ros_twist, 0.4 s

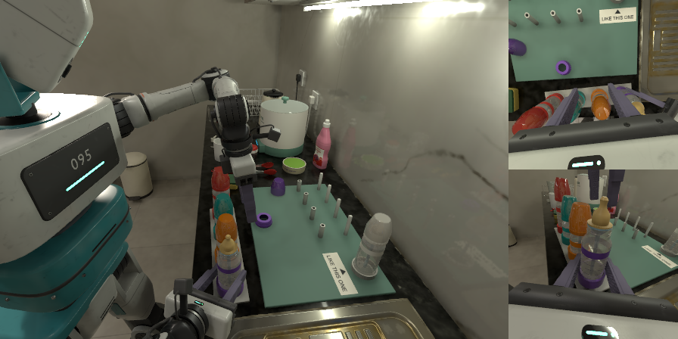R 403 36 57, 21 91 -36, 98 -22 0, 54. L 431 153 168, 14 4 -99, 33 -94 1, 70. Base. Camera 498 -359 589, -9 86 -51, 99 12 3

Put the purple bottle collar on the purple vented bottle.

right_twist: {linear: {x: 0.000, y: 0.000, z: 0.000}, angular: {x: 0.00, y: 0.00, z: 0.00}}
right_gripper: {position: 0.044}
left_twist: {linear: {x: 0.052, y: 0.188, z: -0.117}, angular: {x: -0.05, y: 0.18, z: 0.09}}
left_gripper: {position: 0.070}
cmd_vel: {linear: {x: 0.000, y: 0.000}, angular: {z: 0.000}}
